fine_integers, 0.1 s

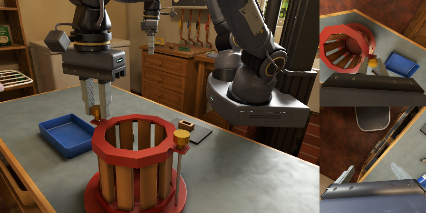R 444 -37 1022, 0 0 -100, 0 100 0, 110. L 526 541 990, 0 0 -100, 93 -38 0, 26. Base. Camera 402 954 1180, 0 -92 -40, -100 -1 3
44413,-3693,102214,-5,-31396,28,11000,52649,54068,99010,-26067,-17516,-58,2643,0,0,0

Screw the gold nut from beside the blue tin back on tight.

44407,-3710,102215,-4,-31407,12,11000,52610,54011,98887,-23555,-20766,-33,3842,2,-7,-3
